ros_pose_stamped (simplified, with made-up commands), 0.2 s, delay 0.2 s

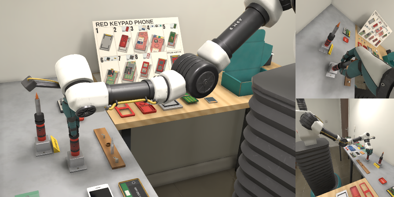R 539 -383 121, 0 0 -100, -41 -91 0, 20, tips 14 27 125, 24 63 126, 6 63 125, -10 43 56, -22 41 51. Base. Camera 830 370 583, -53 -74 -42, -82 57 3
pose: {position: {x: 0.5389, y: -0.3833, z: 0.1211}, orientation: {x: 0.978, y: -0.211, z: 0.001, w: 0.001}}
gripper: {position: 0.0204}
thumb: {thumb_x: 0.0140, thumb_y: 0.0275, thumb_z: 0.1246}
index: {index_x: 0.0240, index_y: 0.0629, index_z: 0.1258}
middle: {middle_x: 0.0061, middle_y: 0.0629, middle_z: 0.1249}
ring: {ring_x: -0.0099, ring_y: 0.0433, ring_z: 0.0558}
little: {little_x: -0.0216, little_y: 0.0413, little_z: 0.0511}
base: {forward: 0.0000, left: 0.0000, turn_left: 0.000}

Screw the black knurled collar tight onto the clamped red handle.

pose: {position: {x: 0.5396, y: -0.3837, z: 0.1206}, orientation: {x: 0.979, y: 0.206, z: -0.001, w: -0.001}}
gripper: {position: 0.0316}
thumb: {thumb_x: 0.0146, thumb_y: 0.0231, thumb_z: 0.1246}
index: {index_x: 0.0240, index_y: 0.0696, index_z: 0.1257}
middle: {middle_x: 0.0060, middle_y: 0.0695, middle_z: 0.1250}
ring: {ring_x: -0.0099, ring_y: 0.0406, ring_z: 0.0600}
little: {little_x: -0.0212, little_y: 0.0386, little_z: 0.0553}
base: {forward: 0.0001, left: -0.0001, turn_left: 0.000}
